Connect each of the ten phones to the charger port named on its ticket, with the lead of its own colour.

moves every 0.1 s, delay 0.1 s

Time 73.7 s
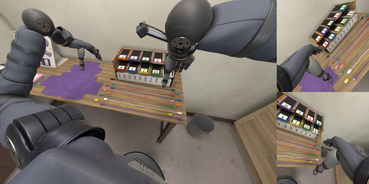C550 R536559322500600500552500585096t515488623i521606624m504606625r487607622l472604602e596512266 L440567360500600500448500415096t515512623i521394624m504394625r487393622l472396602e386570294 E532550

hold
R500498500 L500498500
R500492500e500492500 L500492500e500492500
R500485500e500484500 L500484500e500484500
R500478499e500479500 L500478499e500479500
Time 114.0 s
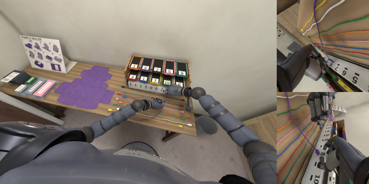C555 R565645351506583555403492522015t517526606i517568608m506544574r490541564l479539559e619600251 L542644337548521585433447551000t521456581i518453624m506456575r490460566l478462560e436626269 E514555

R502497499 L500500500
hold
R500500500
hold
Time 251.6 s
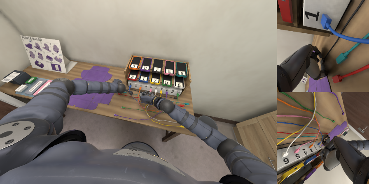C555 R517634345491520597417553481000t521544581i518547624m506543574r490541566l478538559e602612255 L452665379443581515484507401013t515473605i517434607m507456573r490460566l479461559e415584314 E514555

L498507500t503496500i500502500m500500497r500500497l501500497
Lt503498501i500499501m500500497r500500497
Lt503500502i500498502m500500497r500500497l500500498
Lt503504503i499496503m500500497r500499498l500499499
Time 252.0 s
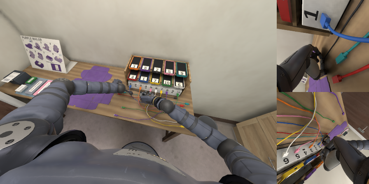C555 R517634345491520597417553481000t521544581i518547624m506543574r490541566l478538559e602612255 L451665379443581515484507401006t515469604i518438605m507456569r490460562l479461556e415584314 E514555

Lm500500501r500499500l500499500
Lt503502502i500500502m500500503r500500502l500500502
Lt503498501i500503501
Lt503495500i500505500m500500499r500499499l500499499
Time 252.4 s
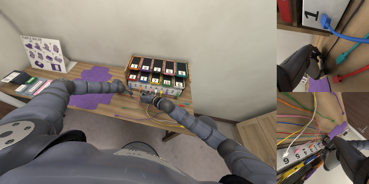C555 R517634345491520597417553481000t521544581i518547624m506543574r490541566l478538559e602612255 L452665379443581515484507402007t515469604i518438606m507456568r490459561l479460555e415584314 E514555

Lt503494499i501506499m500500497r500500497l500499498
Lt503494499i501506499r500500497l501499498
Lm500500497r499500497l500499498
Li501506499m500500497l500499498
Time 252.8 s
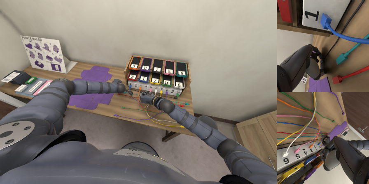C555 R517634345491520597417553481000t521544581i518547624m506543574r490541566l478538559e602612255 L452665379443581515484508402004t515467604i518439606m507456567r491459560l479460554e415584314 E514555

hold
Lt503495498i501507498m500499498r500499498l500499498
hold
L498507499
L498504499r500498499
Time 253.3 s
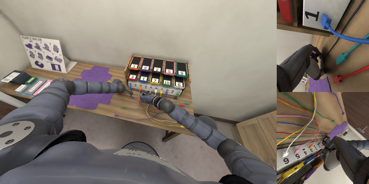C555 R517634345491520597417553481000t521544581i518547624m506543574r490541566l478538559e602612255 L452665379443581515484508402004t515466605i518439606m507455563r490458556l478458551e415584314 E514555

L498500499
L498496499
L499492499
L500489500i501506498m500500499
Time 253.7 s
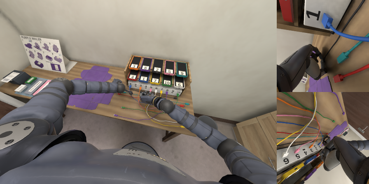C555 R517634344491521597417553481000t521544581i518547624m506543574r490541566l478538559e602612254 L451664378443581515484507401004t517467606i518439607m507455563r490457556l478458551e415583313 E514555

L501489500t500498499i501503499
L500494500t499499499m500500501r500501501l501501501
hold
Lr500501502
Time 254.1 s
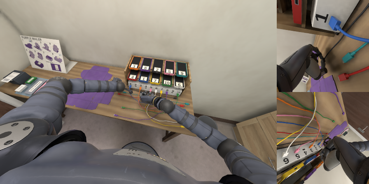C555 R517634345491521597417553481000t521544581i518547624m506543574r490541566l478538559e602612255 L451660378443581515484507401004t517467606i519439607m507455563r490457556l478458551e413582314 E514555

R500500500 Lm500500501l500500501
hold
Le498506496
Le496515489
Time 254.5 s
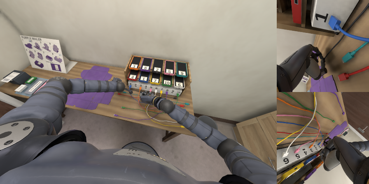C555 R517634345491521597417553481000t521544581i518547624m506543574r490541566l478538559e602612254 L451660378443581515484507401004t517467606i519439607m507455565r490458558l478459552e413582314 E514555

L500500500e496521485
Le497522484
Le499522484
Le500522483
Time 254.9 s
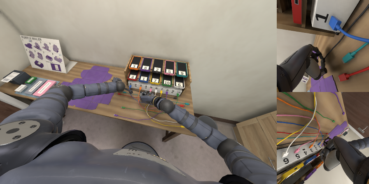C555 R517634345491521597417553481000t521544581i518547624m506543574r490541566l478538559e602612255 L452660378443581514484507401004t517467606i519439607m507455565r490458558l478459553e412589308 E514555

Le502522483
Le503522483
Le505522482
Le506521482
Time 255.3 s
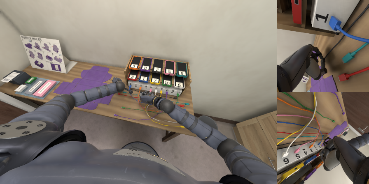C555 R517634345491521597417553481000t521544581i518547624m506543574r490541566l478538559e602612254 L451660378443581514484507401004t517467606i519439607m507455565r490458558l478459553e413598301 E514555

Le508521481
Le510522481
Le512522481
L499498500e511518482
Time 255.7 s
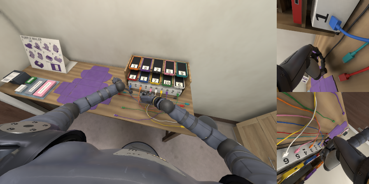C555 R517634345491521597417553481000t521544581i518547624m506543574r490541566l478538559e602612254 L451660378443581514484506401004t517467606i519439607m507455565r490458558l478459553e416608294 E514555

L492493501501501500500e500508487
L484487502502503500500
L474480504504504500500
L469474505505505499500
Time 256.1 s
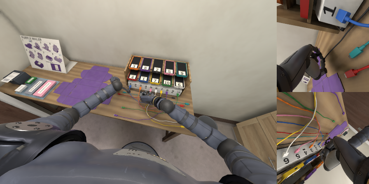C555 R517634345491521597417553481000t521544581i518547624m506543574r490541566l478538559e602612254 L448657379443580517482508402004t517467606i519439607m507455565r490458558l478459553e416611288 E514555

L466470506505505498500
L466468507506506498500
L468465507507507498500
L470462507509508498500
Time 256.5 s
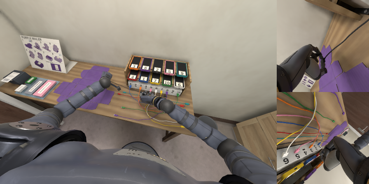C555 R517634345491521597417553481000t521544581i518547624m506543574r490541566l478538559e602612254 L433644382447580529474517405004t517467606i519439607m507455565r490458558l478459553e402604284 E514555

L472458508511508497500
L474456509513509496500e466464486
L475454509514510495500
L476453509514510494500
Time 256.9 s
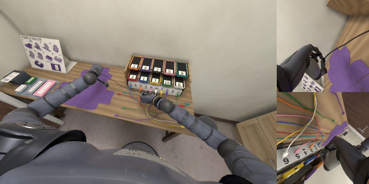C555 R517634345491521597417553481000t521544581i518547624m506543574r490541566l478538559e602612254 L421625386455575549463534413004t517467606i519439607m507455565r490458558l478459553e387590278 E514555

L477453509514510494500
L476453510514510493500
L476453509513510493500
L476453508513511492500
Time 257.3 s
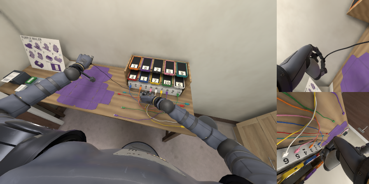C555 R517634345491521597417553481000t521544581i518547624m506543574r490541566l478538559e602612254 L412605391471567569456554429004t517467606i519439607m507455565r490458558l478459553e377576272 E514555

L476454507513511491500
L475454506513510491500
L476453506513510490500t499498499i500504498r500500499
L476454505512511489500t500499499i500503498
